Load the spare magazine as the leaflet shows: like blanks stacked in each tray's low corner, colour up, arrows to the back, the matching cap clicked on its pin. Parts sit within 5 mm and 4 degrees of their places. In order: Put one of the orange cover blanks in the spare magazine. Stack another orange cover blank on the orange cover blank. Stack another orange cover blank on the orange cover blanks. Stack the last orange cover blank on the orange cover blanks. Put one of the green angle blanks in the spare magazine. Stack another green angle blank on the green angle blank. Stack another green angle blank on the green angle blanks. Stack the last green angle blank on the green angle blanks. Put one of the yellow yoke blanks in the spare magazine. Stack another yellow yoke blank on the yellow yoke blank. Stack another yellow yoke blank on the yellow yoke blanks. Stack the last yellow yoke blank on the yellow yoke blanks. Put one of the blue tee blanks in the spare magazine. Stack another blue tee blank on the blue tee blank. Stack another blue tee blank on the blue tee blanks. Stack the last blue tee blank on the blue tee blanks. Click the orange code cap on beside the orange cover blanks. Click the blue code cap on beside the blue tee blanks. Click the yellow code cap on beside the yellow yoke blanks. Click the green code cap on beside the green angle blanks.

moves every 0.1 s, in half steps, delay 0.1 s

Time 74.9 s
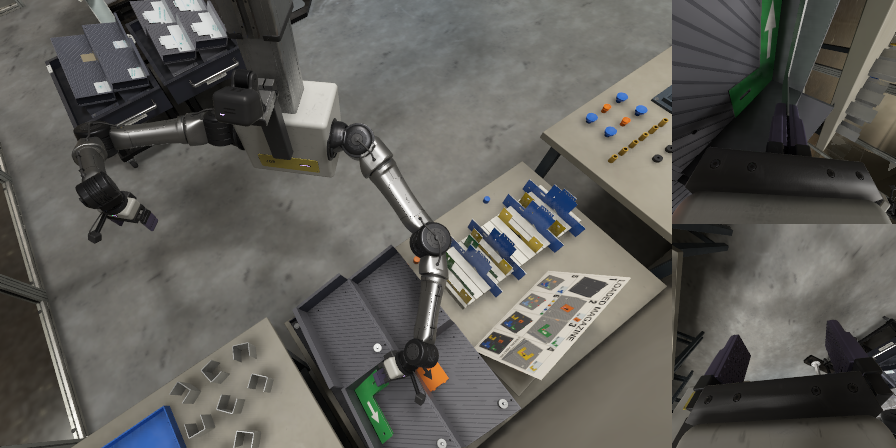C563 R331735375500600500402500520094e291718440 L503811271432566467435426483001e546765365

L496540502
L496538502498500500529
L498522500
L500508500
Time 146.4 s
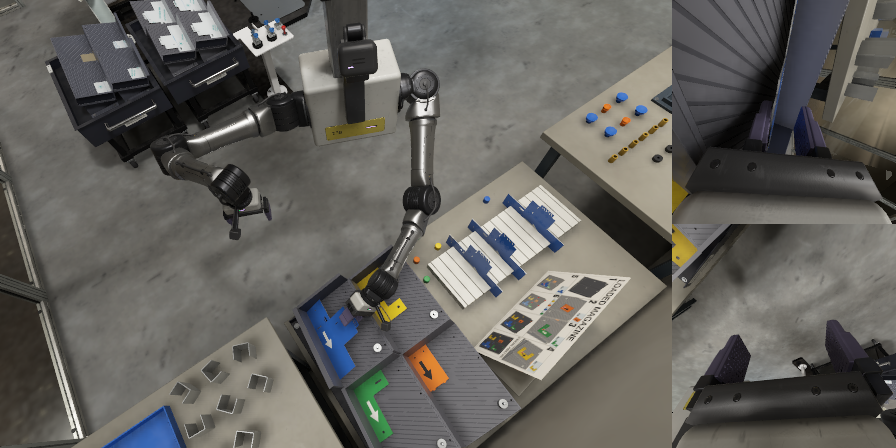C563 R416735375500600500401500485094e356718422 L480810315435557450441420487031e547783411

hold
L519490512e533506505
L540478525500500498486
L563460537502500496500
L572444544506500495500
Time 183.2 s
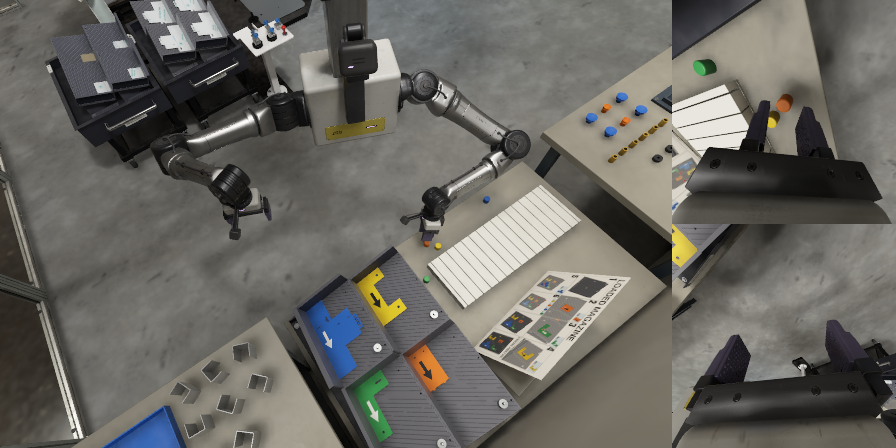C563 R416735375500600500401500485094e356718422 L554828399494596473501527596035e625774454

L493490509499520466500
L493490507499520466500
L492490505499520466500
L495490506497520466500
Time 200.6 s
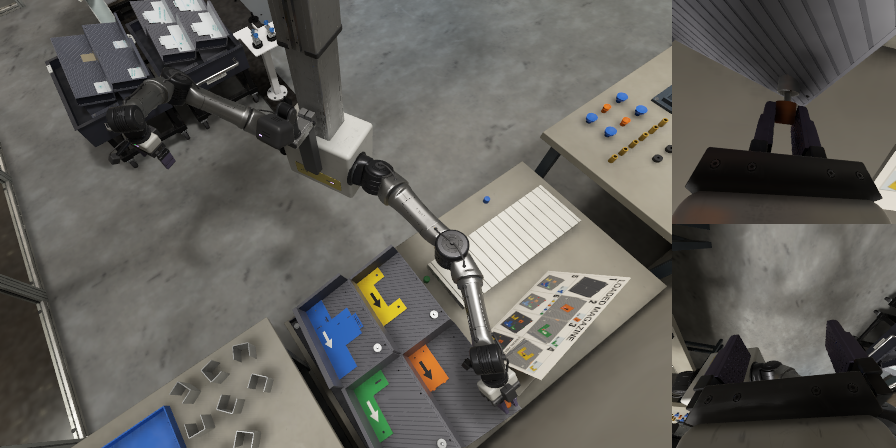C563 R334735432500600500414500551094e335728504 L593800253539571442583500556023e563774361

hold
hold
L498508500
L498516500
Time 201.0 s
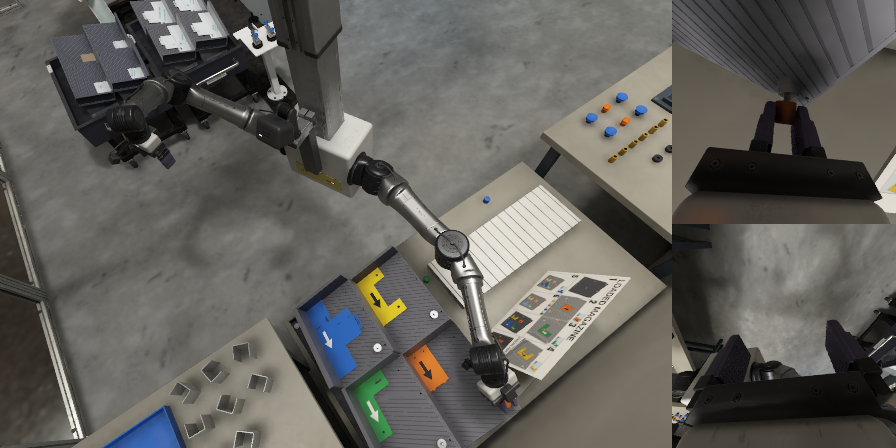C563 R334735432500600500414500551094e335728504 L593801253539571442583500556023e563774361

L498522498
L498518498e498500498
L498508498
L498502498
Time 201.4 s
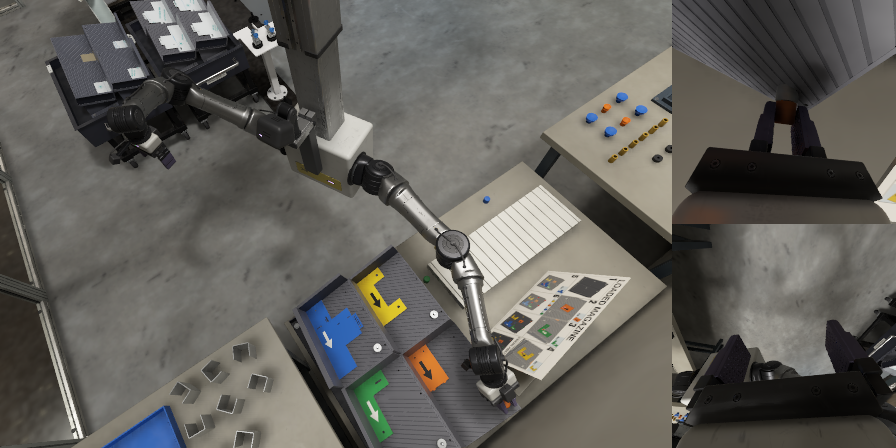C563 R334735432500600500414500551094e335728504 L593803253540571442583500556023e564774361

L498500498
hold
hold
L500500500
hold
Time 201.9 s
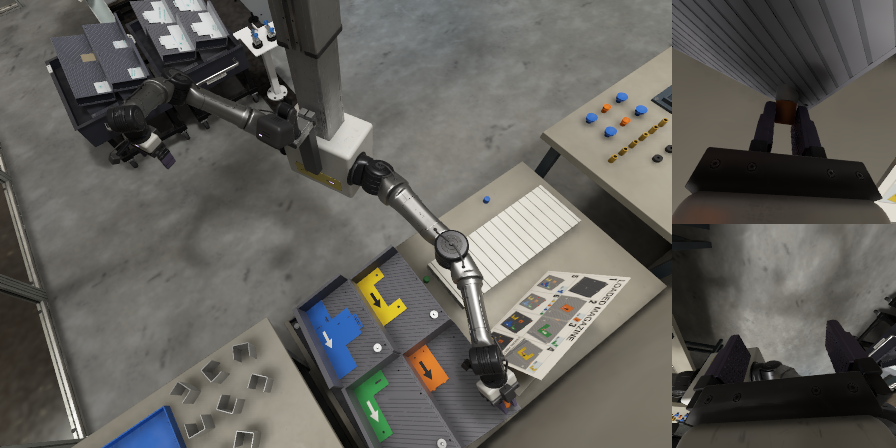C563 R334735433500600500414500551094e335728504 L593803253539571442583500556023e563774361

hold
hold
L498500498500500500512
hold
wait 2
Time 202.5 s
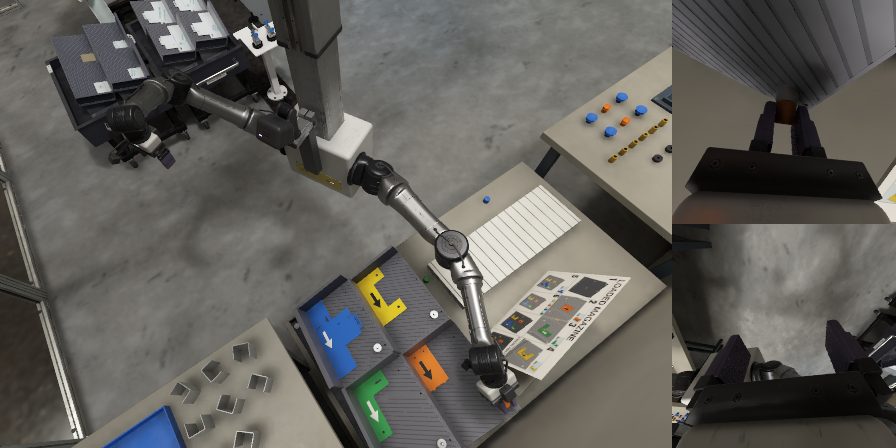C563 R334735433500600500414500551094e335728504 L593803253539571442583500556027e563774361

hold
hold
L499494506
L491480515
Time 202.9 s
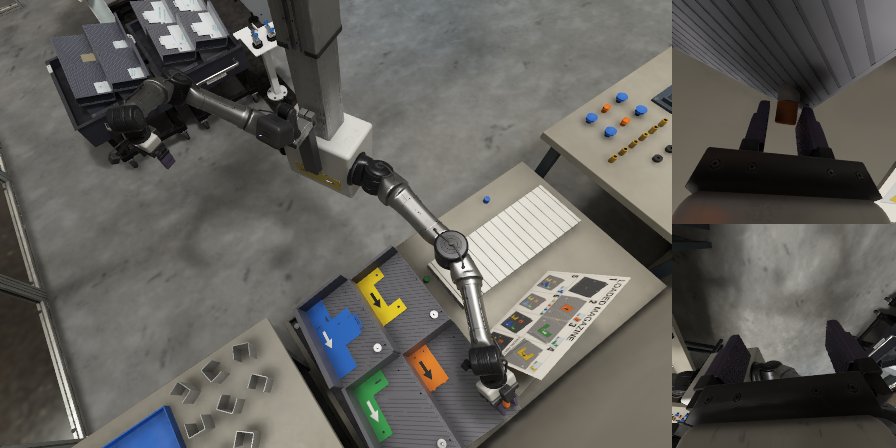C563 R334735432500600500414500551094e335728504 L593803253539571442583500556035e564774361

L480466528
L468458547
L457458564
L450464575
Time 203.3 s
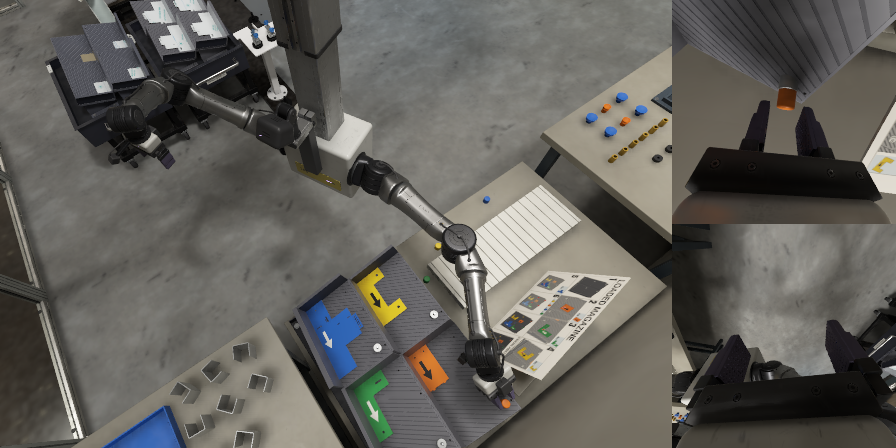C563 R334735432500600500414500551094e335728504 L589797258539571442583500556035e571773367

L445470581
L445474583
L445474583
L445474581
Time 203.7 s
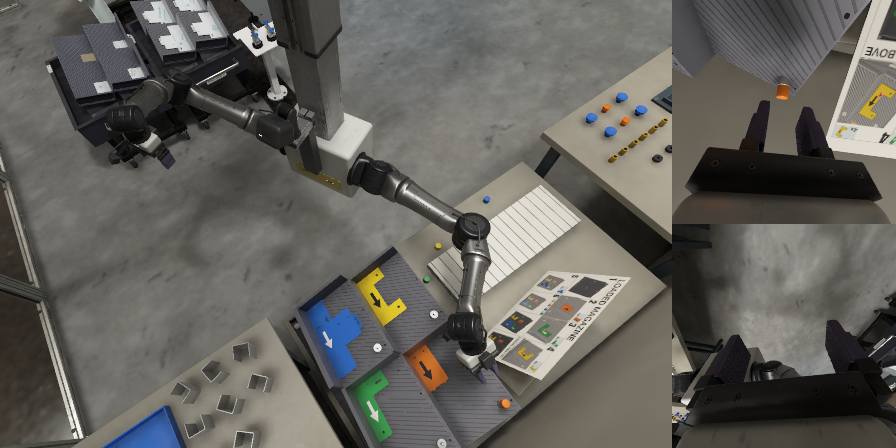C563 R334735432500600500414500551094e335728504 L578790275539571441583500556035e582778378

L445474581
L447474579
L452478570
L463484555
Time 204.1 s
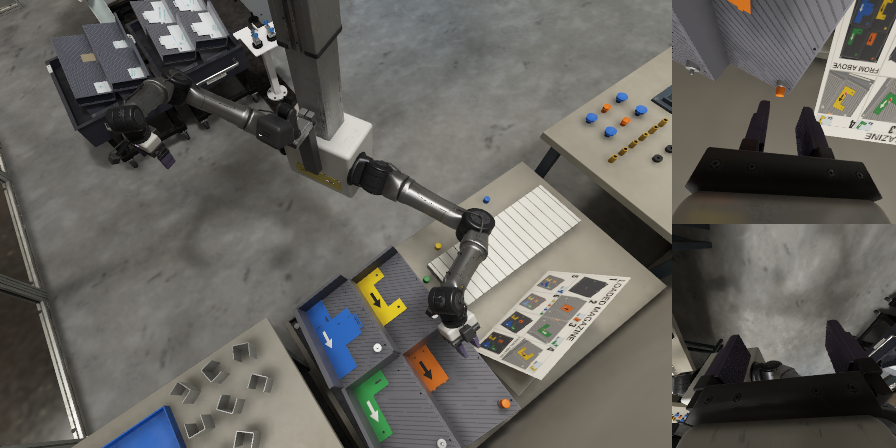C563 R334735432500600500414500551094e335728504 L566783293539571441583500556035e588783384

L475490536
L487496517
L496498504
hold
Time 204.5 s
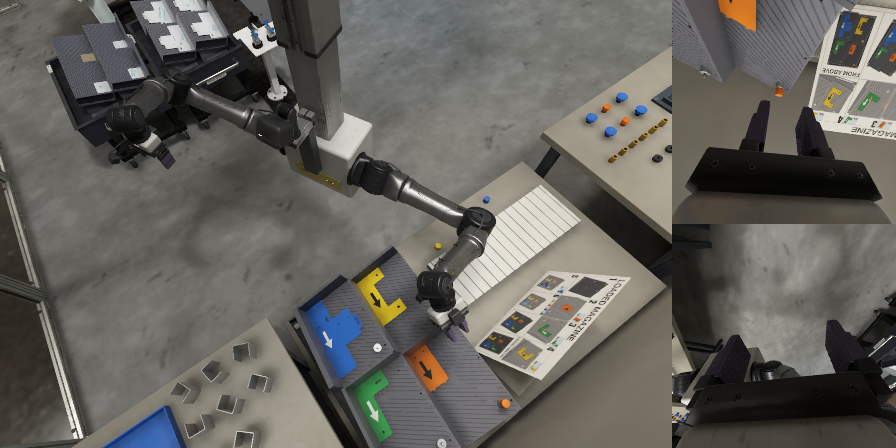C563 R334735432500600500414500551094e335728504 L561782299539571441583500556035e588783385

L500500500
R500498500 L500498500
R500490500e502486502 L500490500e500490500
R500474500e502472502 L500474500e500476500
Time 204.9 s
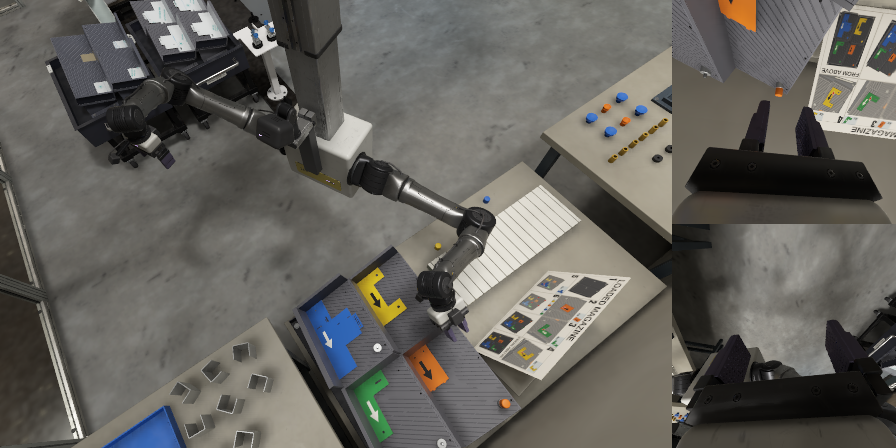C563 R334734432500600500414500551094e336727504 L561781299539571442583500556035e588783385

R500458500e502458500 L500458500e500462500
R500448500e502454498 L500448500e498454498
R500448500e502452498 L500448500e498452498
R500452500e502454498 L500452500e500454498
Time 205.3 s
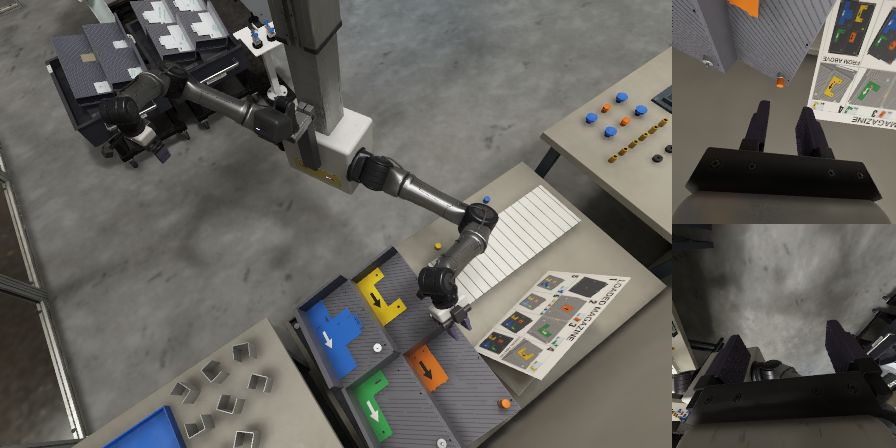C563 R334724432500600500414500551094e336718504 L561771299539571442583500556035e588774385

R500456500e500456500 L500456500e500456500
R500458500e500456500 L500458500e500456500
R500456500e500456500 L500456500e500456500
R500458500e500458500 L500460500e500458500
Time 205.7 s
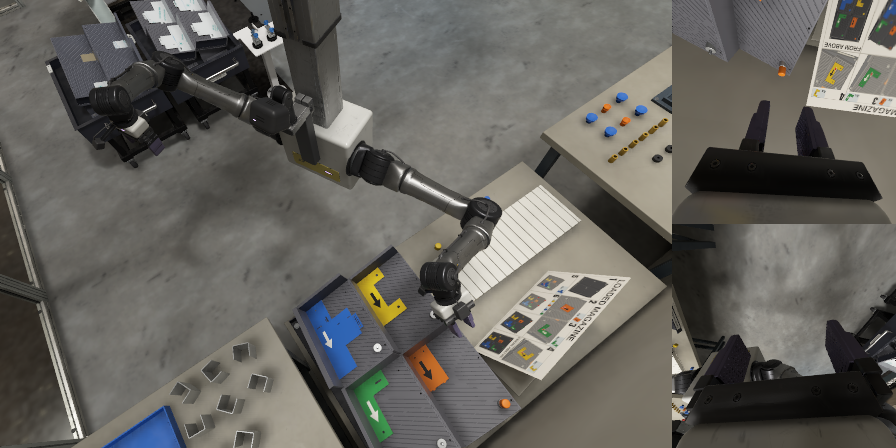C563 R334716432500600500414500551094e336711504 L561763299539571442583500556035e588767385

R500460500e500458500 L500460500e500458500
R500460500e500458500 L500458500e500458500
R500460500e498460500 L500460500e500460500
R500468500e496464504 L500468500e502462502
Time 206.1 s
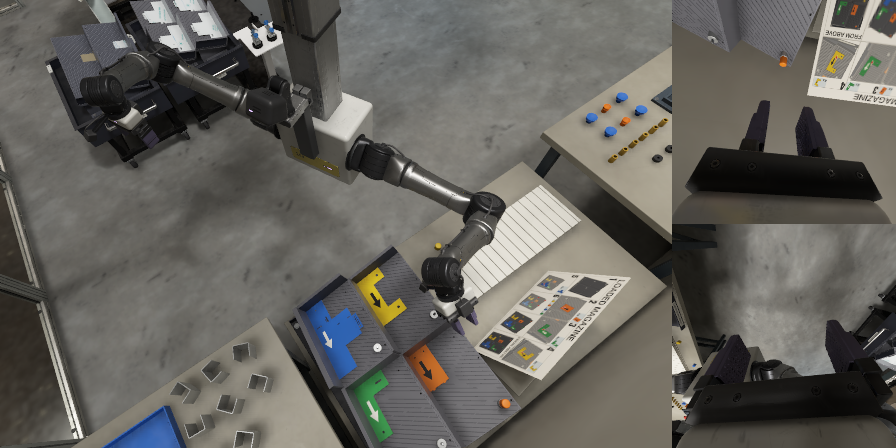C563 R334708432500600500414500551094e336702504 L561754299539571442583500556035e588758385

R500484500e496476504 L500484500e502476504
hold
hold
hold
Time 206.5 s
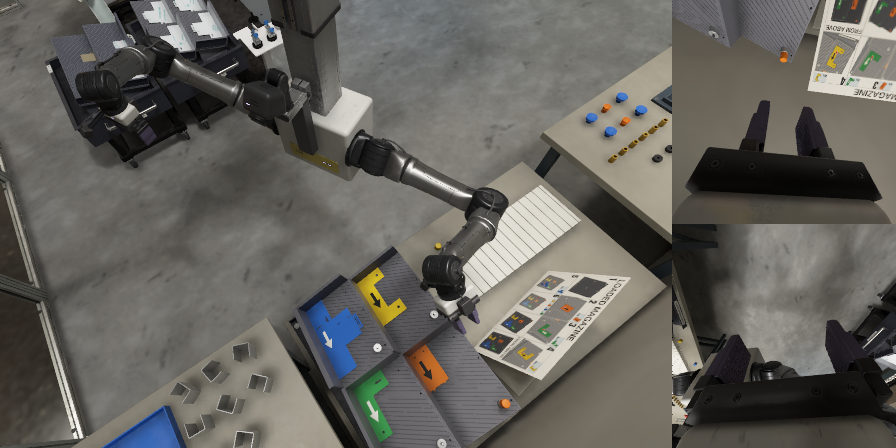C563 R334705432500600500414500551094e336697505 L561752299539571442583500556035e588753385

hold
hold
B501499504
B505497511
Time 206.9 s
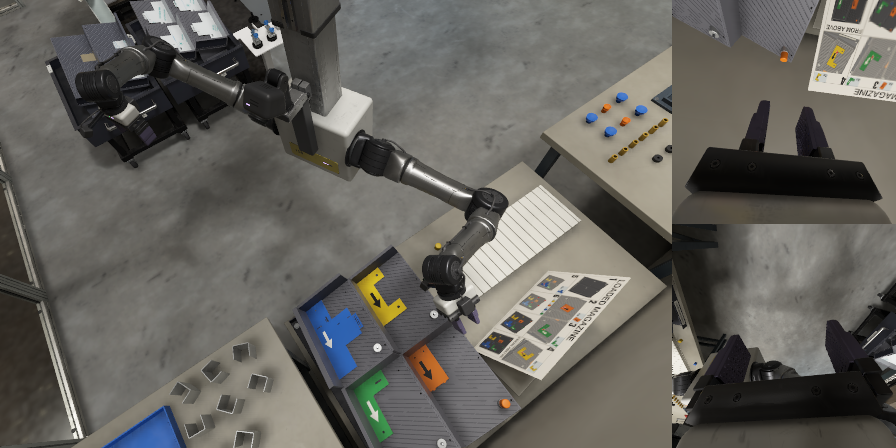C563 R334705432500600500414500551094e336697504 L561751299539571442583500556035e588753385

B509496521
B514494532
B518491542
B522488550
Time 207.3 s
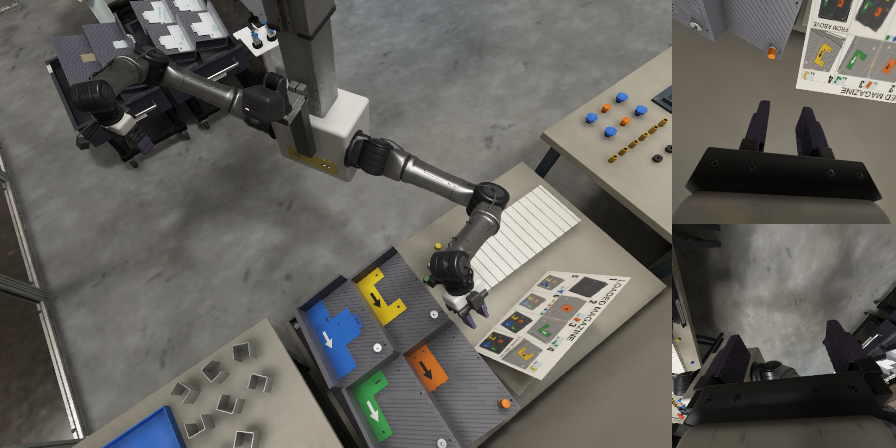C563 R334705418500600500410500544094e329697490 L571751305544571445578500563035e591753393

B525485558
B528482565
B530479572
B532476577
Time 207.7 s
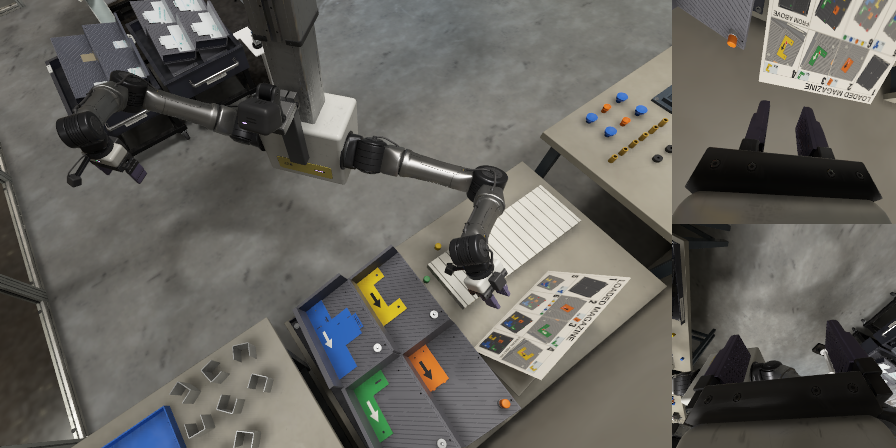C563 R334705393500600500404500530094e320697468 L586751318552571453567500574035e592753405

B533472581
B533468584
B532466586
B530464587
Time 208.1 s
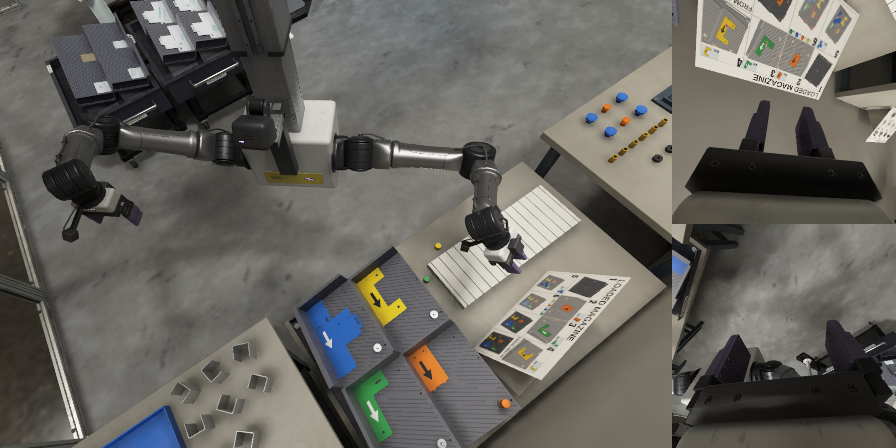C563 R340705354500600500400500503094e307697418 L604751347562571468546500589035e586753435

B527463586
B524462584
B521462581
B517463576
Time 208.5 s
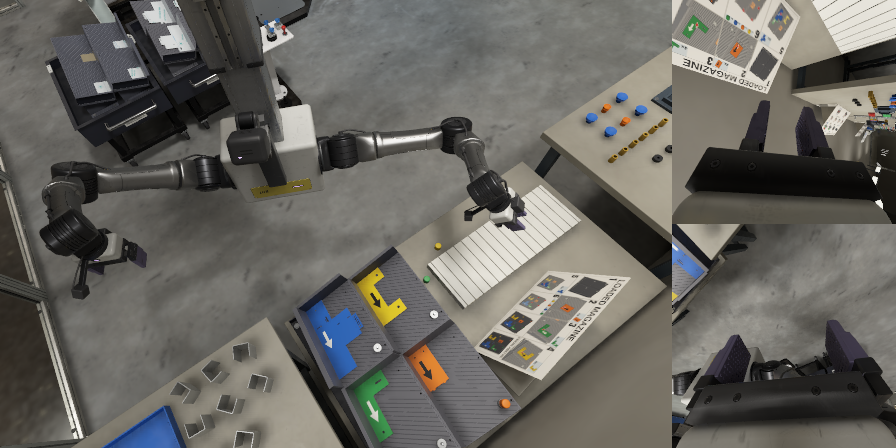C563 R352705324500600500402500480094e305697378 L609751380568571484523500597035e571753462

B514466571
B511469565
B508472558
B505476549
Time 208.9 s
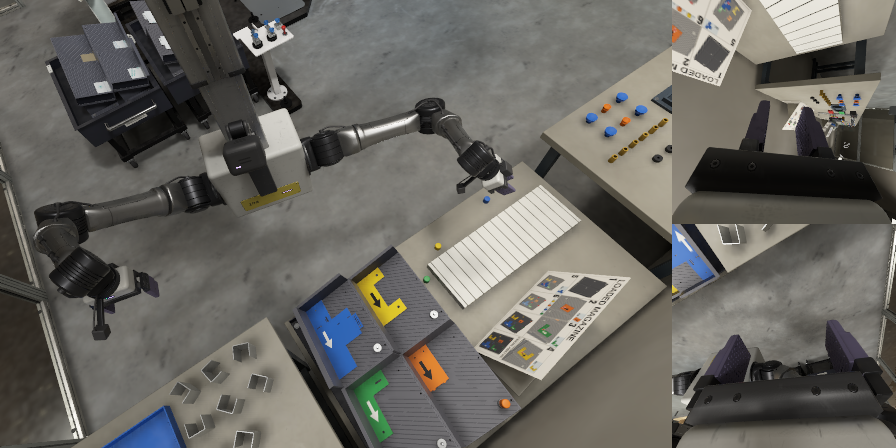C563 R363705307500600500407500463094e307697356 L607751406570571495506500600035e558753478

B504481540
B503485531
B501490522
B500495512
